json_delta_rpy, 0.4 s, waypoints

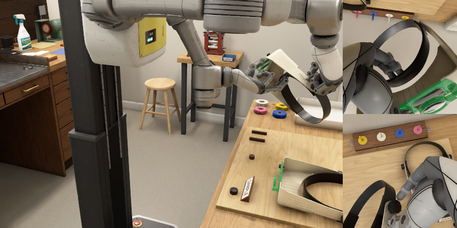R 627 0 1149, -34 60 -73, 64 -43 -64, 18, tips 15 27 134, 16 74 136, 7 48 76, -11 43 69. L 503 111 1152, 65 60 46, -73 34 59, 66, tips 12 -9 134, 26 -90 135, 7 -93 135, -11 -47 60. Base. Camera 571 -1009 1466, -33 85 -40, 93 36 0

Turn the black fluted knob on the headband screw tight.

{"right": {"position": {"x": -0.8, "y": -0.8, "z": 0.3}, "rotation": {"roll": -2.2, "pitch": -40.9, "yaw": 40.0}, "grip": 0.11, "thumb": {"thumb_x": 0.6, "thumb_y": 4.6, "thumb_z": -0.2}, "index": {"index_x": 0.2, "index_y": -5.0, "index_z": 0.0}, "middle": {"middle_x": -0.1, "middle_y": -1.0, "middle_z": 3.9}, "ring": {"ring_x": 0.0, "ring_y": 0.2, "ring_z": 1.4}}, "left": {"position": {"x": -0.1, "y": -0.7, "z": 0.4}, "rotation": {"roll": 0.0, "pitch": -0.1, "yaw": 0.0}, "grip": 0.50, "thumb": {"thumb_x": 6.0, "thumb_y": -47.0, "thumb_z": -11.0}, "index": {"index_x": -2.9, "index_y": 25.0, "index_z": -4.0}, "middle": {"middle_x": -1.4, "middle_y": 24.1, "middle_z": -5.3}, "ring": {"ring_x": 0.0, "ring_y": -0.1, "ring_z": 0.0}}}
